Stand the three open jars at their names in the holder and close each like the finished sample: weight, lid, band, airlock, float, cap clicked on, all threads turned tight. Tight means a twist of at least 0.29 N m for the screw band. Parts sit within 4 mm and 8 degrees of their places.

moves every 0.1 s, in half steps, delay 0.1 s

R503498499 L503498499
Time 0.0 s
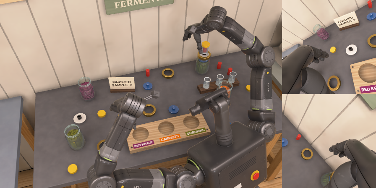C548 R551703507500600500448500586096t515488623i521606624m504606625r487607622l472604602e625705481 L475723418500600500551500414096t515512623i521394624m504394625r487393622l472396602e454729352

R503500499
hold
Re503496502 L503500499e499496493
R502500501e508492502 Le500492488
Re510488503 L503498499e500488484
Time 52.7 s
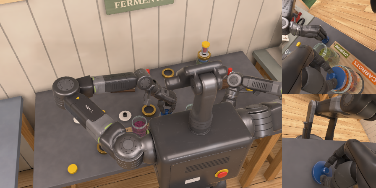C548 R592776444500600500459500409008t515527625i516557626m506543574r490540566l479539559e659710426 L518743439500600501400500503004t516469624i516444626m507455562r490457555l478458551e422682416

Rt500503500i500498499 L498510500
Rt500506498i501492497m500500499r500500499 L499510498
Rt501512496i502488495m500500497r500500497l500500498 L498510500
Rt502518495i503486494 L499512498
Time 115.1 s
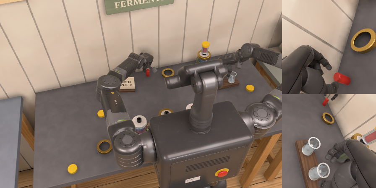C548 R595759511500600500415500553046t515516624i524577625m506577625r490540566l479539559e654687436 L496767538493596526447519417018t515477624i516431626m507457574r490460566l479461559e456702437

R499522498500500498500 L499520498t500495500i500507499
R499524496t500503500i500498500m500497500 L499518498
R499522496t500505500i500496500m500495500 L499512496t500496500i500504500
R499522498t500505500i500496500m500495500 Lt500496500i500504500
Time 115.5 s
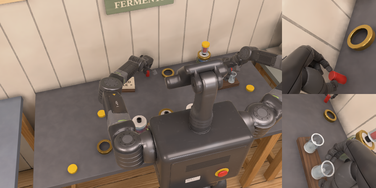C548 R595764511500600500415500553044t515518624i524576625m506576625r490540566l479539559e653688437 L496772538493596526447519418011t515473624i516437625m507457574r490460566l479461559e457705437

R499512498t500504500i500496500m500495500 Li500504500
R499504498t500504500i500496500m500495500 Lt500497499i500504499r500500499
Rt500504500i500496500m500495500 Lt501490497i502510496m500500498r500500497l500500498
Rt500504500i500496500m500495500 Lt501483495i503516494m500500497
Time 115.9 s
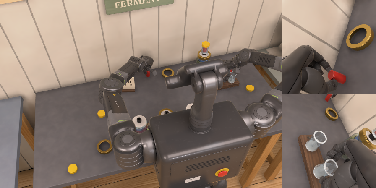C548 R595767511500600500415500553033t515523624i524571625m506569625r490540566l479539559e653689438 L497772538493596526447519418009t515471624i515439625m507457574r490459566l479461559e458706437

Rt500499500i500496500m500499500 Lt502482494i503516494m500500497r500500497l501500497
Rt500507498i500498499m500497498r500500499 Lt501481494i502516494m500500497r500500497
Rt501516496i499495499m500493497r500500497l500500498 L499496498t502481494i503517494m500500497r500500497l501499498
Rt502524493i499492498m500491496l501500497 Lm500500497r500500497l500500498
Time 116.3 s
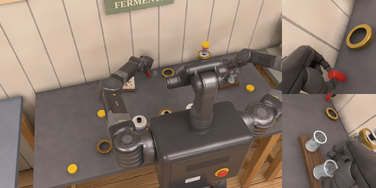C548 R595767511500600500415500553030t515523624i524569625m506568625r490540566l479539559e653689438 L496772538493596526447519417006t515469624i516440624m507456570r490460562l479461556e458706437

Rt502521494i499491498m500490497r500500497 Li503518493m500500497r500500497l500500498
Ri499490498r500500497l501501497 Lt502481494m500500497l500500498
Rr500500497 Lm500500497r500499497l500499498
R499484498m499489496r500500497l500500498 Lt502480493m500500497l500499498
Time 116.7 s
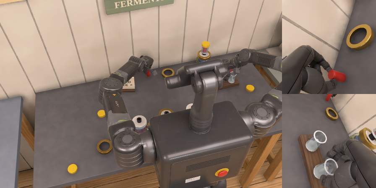C548 R595767511500600500415500553028t515526624i524569625m507568625r490540562l479539555e653689438 L496772538493596526447519418006t515469624i516440625m507456566r491460559l479460553e458706437

R499464498i498490497r500500497l500500498
R497438497500498500500 Lm500499498r499499499l500499499
R495418495500494500500r500501497l500501498
R480406481500484500500e507474489
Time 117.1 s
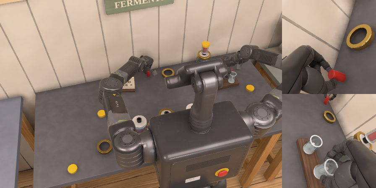C548 R595759511500600500415500552028t515526624i524569625m506567625r491540559l479540553e654688437 L496772538493596526447519418006t515469624i516440625m507456563r490458557l478459551e458706437

R458400461500472500500e502472490 Lr500499499
R434408439500462500500r499501499l500501499e499472498
R420424423498456500500
R409436416498452500500
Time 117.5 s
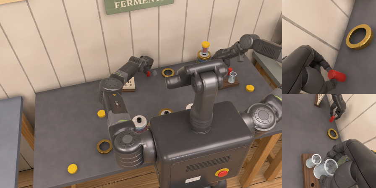C548 R587742503500600500406500535028t515525624i523569625m506567625r490541557l478541552e655683435 L496772538493596526447519417006t515469624i516440625m507455563r490458556l478458551e458706437

R404448413498450500500r500502499l500501499
R402458411498448500500e473476528
R401462408498446501500
R401468408498446501500
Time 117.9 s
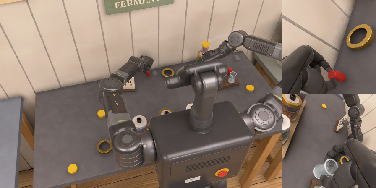C548 R571733488501600500400501506028t515525624i523569625m506567625r490543556l478542551e652679438 L496772538493596526447519417006t515469624i516440625m507455563r490457556l478458551e458706437

R399470406498446501500
R401474406498446500500e441476550
R401474406498446500500e432474552
R399476406498448501500e419472553
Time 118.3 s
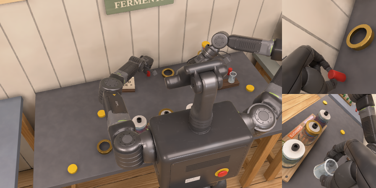C548 R550727469501600499406501466028t515525624i523569625m506567625r490543556l478542551e642675446 L496772538493596526447519417006t515469624i516440625m507455563r490457556l478458551e458706437

R399480406498450501500e411478553
R402486411500454502500e406482549
R408490414500458502500e403488545
R420498423500464502500e409492536
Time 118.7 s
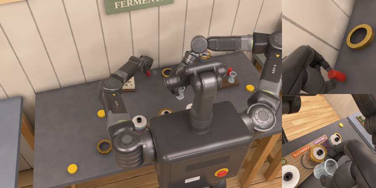C548 R531724451501600499422500437028t515525624i523569625m506567625r490543556l478542551e625669456 L496772538493596526447519417006t515469624i516440625m507455563r490457556l478458551e458706437

R432506434498472501500t500520495e415498529
R450514451498480500500
R468518470500486500500
R483518484500492502500
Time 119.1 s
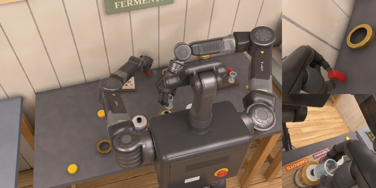C548 R520725440502600498434500425028t515525624i523569625m506567625r490543556l478542551e609668462 L496772538493596527447519418006t515469624i516440625m507455563r490457556l478458551e458706437

R494510492500496502500
hold
hold
hold
hold
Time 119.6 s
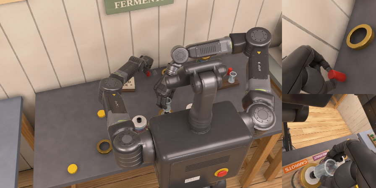C548 R518727438501600498437499422028t514525624i523569625m506567625r490543556l478542551e606670463 L496772538493596527447519418006t515469624i516440625m507455563r490457556l478458551e458706437

hold
hold
R502498499
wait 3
R499500498
R499502498
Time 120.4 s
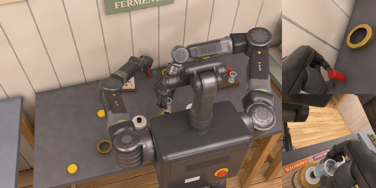C548 R518727438501600498437499422028t514525624i523569625m506567625r490543556l478542551e606670463 L496772538493596527447519418006t515469624i516440625m507455563r490457556l478458551e458706437

R496504499502500500500
R496508499
R499510498t502520494
R500510498
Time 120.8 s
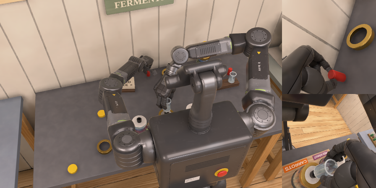C548 R517728439501600499437500422028t514525624i523569625m506567625r490543556l478542551e606670464 L496772538493596527447519418006t515469624i516440625m507455563r490457556l478458551e458706437

R500510498
R500510498
R501512496
R499510498
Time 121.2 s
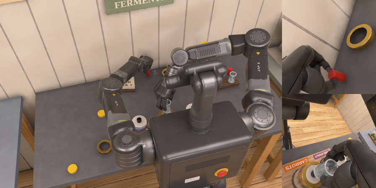C548 R517731439501600499437500422028t515525624i523569625m506567625r490543556l478542551e606672464 L496772538493596526447519418006t515469624i516440625m507455563r490457556l478458551e458706437

R499510498
R499510498
R501512496
R500510498e498496500
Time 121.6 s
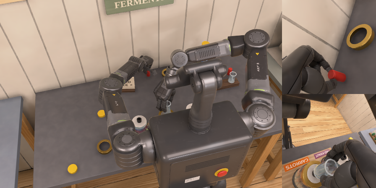C548 R517733439501600499437500422028t515525624i523569625m506567625r490543556l478542551e605673464 L496772538493596526447519418006t515469624i516440625m507455563r490457556l478458551e458706437

R500510498e498496500
Re496502501
hold
hold
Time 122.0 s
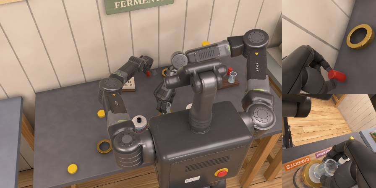C548 R517735439501600499437500422028t515525624i523569625m506567625r490543556l478542551e605673464 L496772538493596526447519418006t515469624i516440625m507455563r490457556l478458551e458706437

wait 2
Rt501510498i499495499m500495499
Rt500501500i500499500m500499500
Rt500499500i500501500m500501500
Rt500499500i500502500m500502500
Rt500499500i500502500m500502500
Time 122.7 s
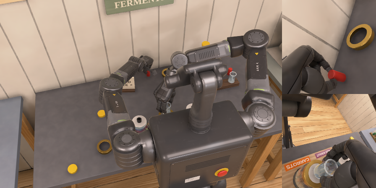C548 R517735439501600499437500422031t515524624i524570625m506568625r490543556l478542551e605673464 L496772538493596527447519418006t515469624i516440625m507455563r490457556l478458551e458706437

Rt500498500i500503500m500503500
Rt500493500i500506500m500507500r500498504l500498503
Rr500499503l500499503
Rt500496500i500503500r500498507l501498506
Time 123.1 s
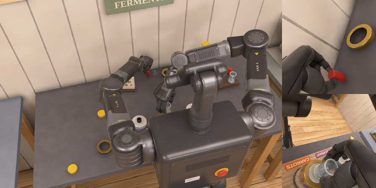C548 R517736439501600499437500422035t514522624i524573625m506571625r490543556l478542551e605673464 L496772538493596527447519418006t515469624i516440625m507455563r490457556l478458551e458706437

Rl501499503
Rr500500504 L499486494
Rm501500500r500500502l500500502 L497468489500504500500
Rt501500500r500500502 L487448476500510500500
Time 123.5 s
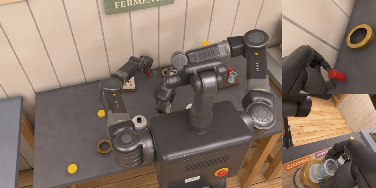C548 R517736439501600499437500422045t514517624i524577625m506577626r490541563l479540556e605673464 L496772538494596526447519417006t515469624i516440625m507455563r490457556l478458551e458705437

L476438455498516501500
R499486498r500500502l500500502 L467428432498524501500
R499466498 L461422413495530503500e396448452
R498440500502504499500 L459418398495536503500
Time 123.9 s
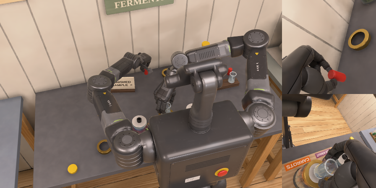C548 R518735439501600499437500422045t515517624i524577625m507577626r490541565l478540558e605673464 L493761531495596526439518423006t515469624i516440625m507455563r490457556l478458551e445698433

R501420506500508498500l501499501e510458486 L463416390493540502500
R504422536500516500500t500494500i500505500m500506500 L469416388494542501500
R510450578500528500500t500489500i500511500m500511500 L480418388494544501500
R514486614500538500500t500484500i500516500m500516500e528504494 L487420390496544501500e441482438
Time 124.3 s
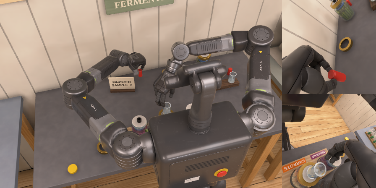C548 R517722441501600500433500425047t515516624i524578625m507578626r490541566l479539560e607666462 L485745511500597524422515440006t515469624i516440625m507455563r490457556l478458551e426690421

R516518631500544500500t500485500i500514500m500514500e525514498 L498420388496546501500e450478443
R514540629502546500500e518520500 L506420388496548501500e462478452
R515552627502550500500e514526503 L515420386496548501500e469482458
R516556623502552499500i500501500e507526506 L525422387496548501500e475482465
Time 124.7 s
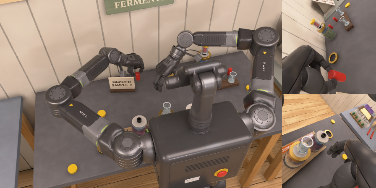C548 R519722461501600499418500443080t515500625i524594625m507594626r490541566l479539560e612669461 L484732493505597522409513461006t515469624i516440625m507455563r490457556l478458551e415686409

R514560621502552499500e501526506 L537424388498546500500e485482476
R515564619504554501500e494528509 L549430390498546500500e495478486
R513564618504554501500e487526509 L558434395498546500500
R514566621504554501500e478530513 L568442395498546500500
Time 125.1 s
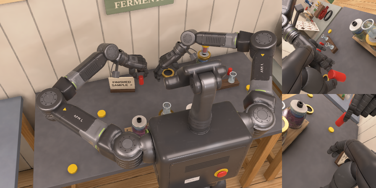C548 R522735488501600499402501479084t515497624i524596625m507596626r490541566l479539560e613674463 L491716469511598519401512494006t515469624i516440625m507455563r490457556l478458551e412682403

R513568618502552500500e470534513 L580454398500542498500
R513570616502552500500e461536515 L586472406500540498500
R511574616502552500500 L589496412500536498500
R511574610504548501500 L574522431500530498500
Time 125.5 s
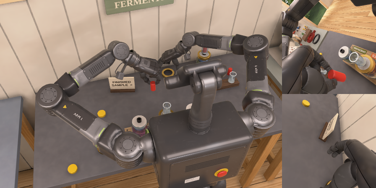C548 R524748512501600499401501514084t515497624i524596625m507596626r490541566l479539560e607680465 L505707450516597516403513522006t515469624i516440625m507455563r490457556l478458551e414678406

R508572603504542501500 L555544452502524499500
R506566586502536500500 L531552473500518498500
R504560569502528500500 L516546485500512498500e505524512
R503552548502520499500 L506530493500506498500e503514505
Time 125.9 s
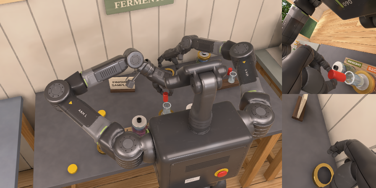C548 R526762532500600499409500542084t515497624i524596625m507596626r490541566l479539560e597692468 L517715440519597513409513539006t515469624i516440625m507455563r490457556l478458551e418682412

R502542527504514499500
R499526512504510501500
hold
hold
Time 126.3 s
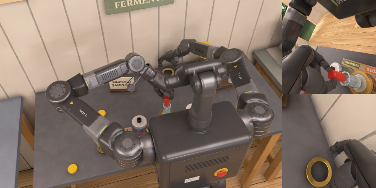C548 R527771540500600500415500552084t515497624i524596625m507596626r490541566l479539560e590699468 L517719439520597513410513541006t515469624i516440625m507455563r490457556l478458551e418683413

R499498498
hold
hold
hold
hold
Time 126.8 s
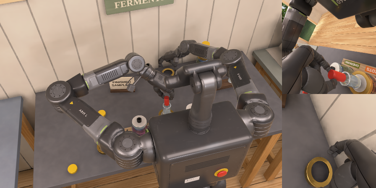C548 R527772540500600501415500553084t515497624i524596625m507596626r490541566l479539560e590699467 L517719439520597513410513541006t515469624i516440625m507455563r490457556l478458551e418683412

L502500499
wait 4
R501500496498500500500
R501502496
R499506496 L503500497501500502500
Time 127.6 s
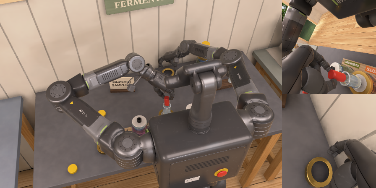C548 R527772540500600500415500553084t515497624i524596625m507596626r490541566l479539560e590699467 L518719439520597513410513541006t515469624i516440625m507455563r490457556l478458551e418683413

R499510496 L505504497501500506500
R501512496 L504506499
R500510498 L502508499
R500510498 L500508498
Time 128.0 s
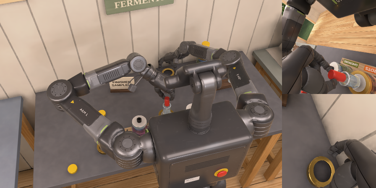C548 R527774539500600500415500553084t515497624i524596625m507596626r490541566l479539560e589701467 L518720439518598513410511541006t515469624i516440625m507455563r490457556l478458551e419683414

R499510498 L500510498
R500510498 L500510498
R502510499t500502500i500497500m500498500 L500510498
R503510497t500505500i500495500m500495500 L500510498
